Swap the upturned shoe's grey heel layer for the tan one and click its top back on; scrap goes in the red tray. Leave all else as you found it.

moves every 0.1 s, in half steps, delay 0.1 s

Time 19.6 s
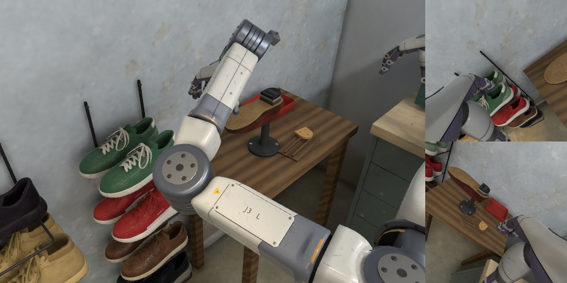C538 R626630482500600500432500573096t515488623i521606624m504606625r487607622l472604602e710579416 L502632459500600500568500427096t515512623i521394624m504394625r487393622l472396602e487615369

hold
B500500503
B500498512
B500497525
B500495539
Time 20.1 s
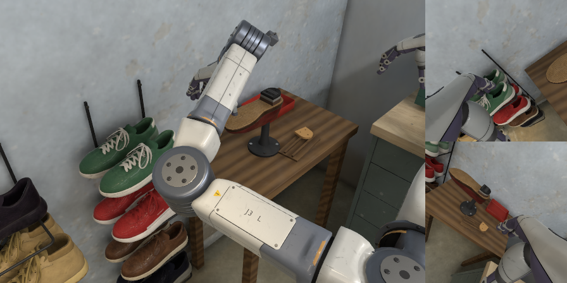C538 R624630483500600500430500572096t515488623i521606624m504606625r487607622l472604602e709579418 L500632456500600500570500428096t515512623i521394624m504394625r487393622l472396602e487615368

B500493550
B499492560
B499491568
B499490574
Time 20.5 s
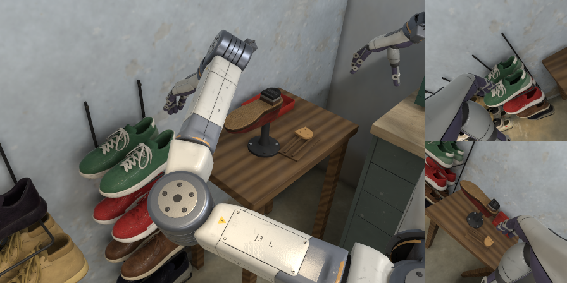C538 R602630486500600500419500558096t515488623i521606624m504606625r487607622l472604602e696579438 L484632438500600500581500442096t515512623i521394624m504394625r487393622l472396602e487615347

B498489578
B497489580
B496490581
B496491577
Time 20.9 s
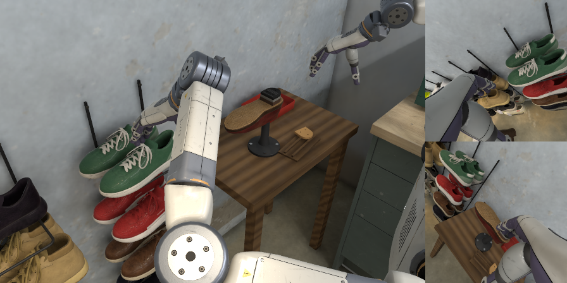C538 R573630483500600500408500538096t515488623i521606624m504606625r487607622l472604602e677579458 L470632409500600500592500462096t515512623i521394624m504394625r487393622l472396602e494615322

B497491572
B496492564
B496494556
B497495546
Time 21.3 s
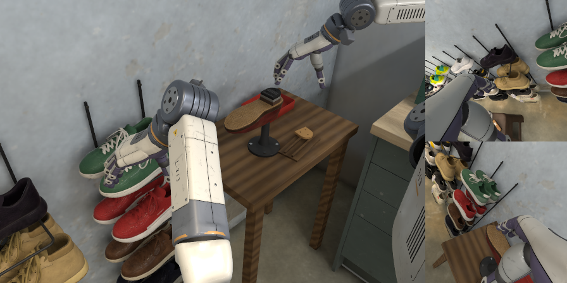C538 R551630475500600500402500520096t515488623i521606624m504606625r487607622l472604602e658579470 L464632383500600500598500480096t515512623i521394624m504394625r487393622l472396602e504615302

B497496534
B498498522
B499499510
hold
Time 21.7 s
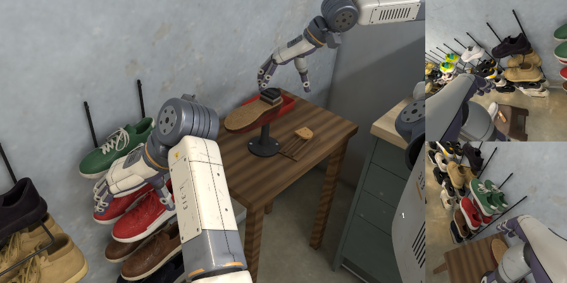C538 R544630471500600500401500513096t515488623i521606624m504606625r487607622l472604602e651579474 L464632373500600500599500487096t515512623i521394624m504394625r487393622l472396602e509615295

hold
hold
hold
hold
R500504500 L500504500
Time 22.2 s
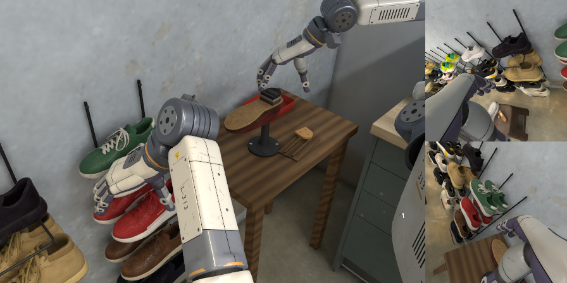C538 R544630471500600500401500513096t515488623i521606624m504606625r487607622l472604602e650579474 L464632373500600500599500487096t515512623i521394624m504394625r487393622l472396602e509615295

R500514500e500514500 L500514500e500514500
R500528500e500530500 L500530500e500530500
R500544500e500542500 L500544500e500544500
R499554501e499546501 L500554500e499550499
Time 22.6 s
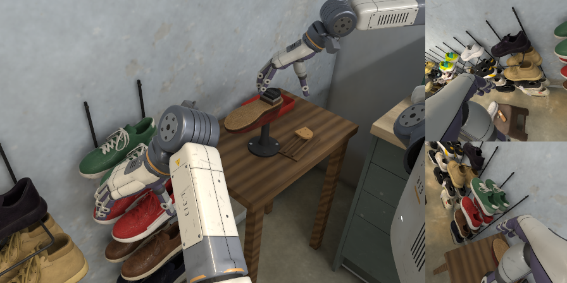C538 R544634471500600500401500513096t515488623i521606624m504606625r487607622l472604602e650581474 L464636373500600500599500487096t515512623i521394624m504394625r487393622l472396602e509618295

R500554500e499546501 L500554500e500550497
R500548500e500544500 L500548500e500546500
R500544500e500544500 L500542500e500544500
R500540500e500544500 L500540500e500542500
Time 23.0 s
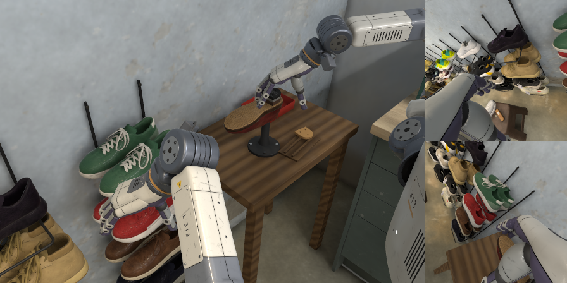C538 R544645471500600500401500513096t515488623i521606624m504606625r487607622l472604602e650593474 L464648373500600500599500488096t515512623i521394624m504394625r487393622l472396602e509630294

R500542500e500544500 L500542500e500542500
R500544500e500544500 L500546500e500544500
R500544500e500542500 L500542500e500542500
R500542500e500542500 L500542500e500542500
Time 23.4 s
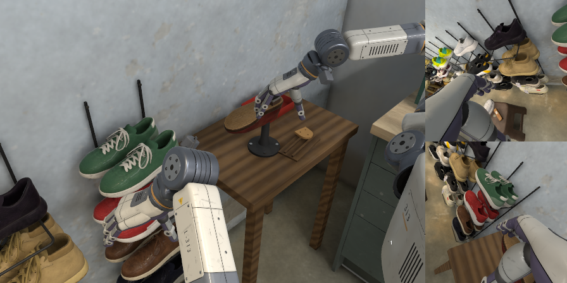C538 R544653471500600500401500513096t515488623i521606624m504606625r487607622l472604602e650599474 L464656373500600500599500487096t515512623i521394624m504394625r487393622l472396602e509636294

R500538500e500542500 L500536500e500540503
R500528500e501540499 L500528500e500534503
Re501524499
hold
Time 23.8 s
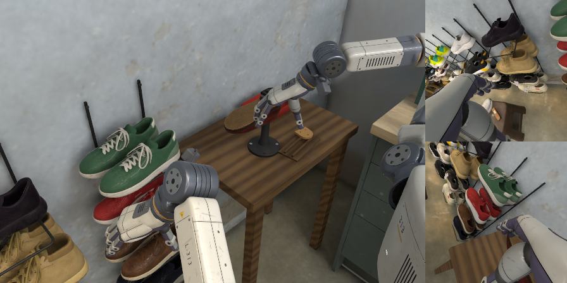C538 R544660471500600500401500512096t515488623i521606624m504606625r487607622l472604602e650609474 L464662373500600500599500487096t515512623i521394624m504394625r487393622l472396602e509645295

hold
hold
hold
hold
L500502500
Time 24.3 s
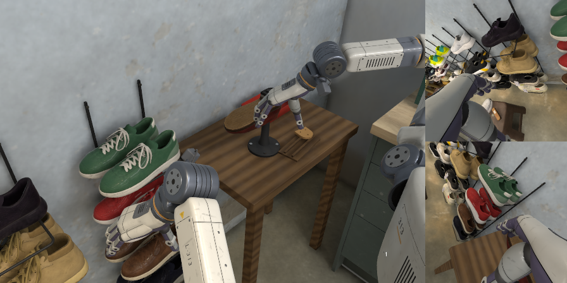C538 R544660471500600500401500513096t515488623i521606624m504606625r487607622l472604602e650609474 L464662373500600500599500487096t515512623i521394624m504394625r487393622l472396602e509645295

Ri501500500r500492501l500499501
Ri502500500m501500500r500462496l502480507
Rm502500500r502437471l505448498
Ri502500500m502500500r502447450l507438471
Rr502474452l505459452
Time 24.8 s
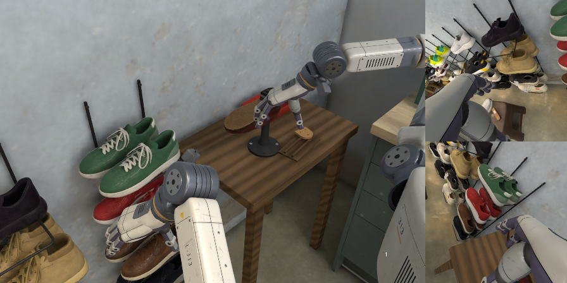C538 R544660471500600500401500513096t515488623i523605624m505606625r487566616l474580609e650609474 L464662373500600500599500487096t515512623i521394624m504394625r487393622l472396602e509645295

Rr501496473l502486462
Rl500500483
hold
R502502516500506500500t500511501i500485501m500488500r500500498l501501497
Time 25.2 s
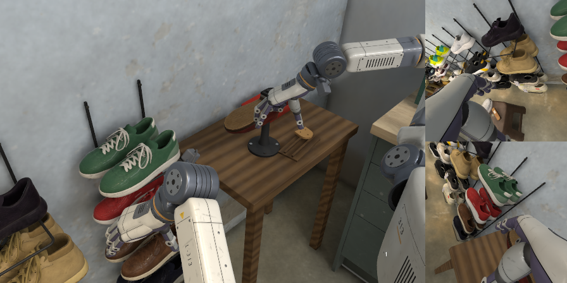C538 R544660471500600500401500513096t515488623i524605624m506606625r490540567l478538562e650609474 L464662373500600500599500487096t515512623i521394624m504394625r487393622l472396602e509645295

R502502544500514500500t500512501r500500499
R503502578500524500500t500514501i500488500m500488500
R505502602500532500500t500507500
R505504616500538500500t500506500i500497500m500495500
